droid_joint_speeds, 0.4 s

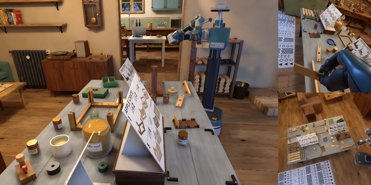R joints 81 46 -47 122 65 -105 79, 501 -108 404, 9 25 -96, 97 -22 3, 0, tips 14 39 124, 24 52 125, 6 53 125, -10 43 56, -22 42 51. Torso joints 686. Base. Camera 2213 121 656, -83 -39 -40, -43 91 -1

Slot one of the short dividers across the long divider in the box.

[-0.01, 0.02, 0.01, 0.01, 0.01, 0.01, 0.00, 1.00, 0.000, 0.000, 0.000, 0.000, 0.000, 0.000, 0.000, 0.000, 0.000, 0.000, 0.000, 0.000, 0.000, 0.000, 0.000, 0.000, 0.008, -0.022, 0.002]
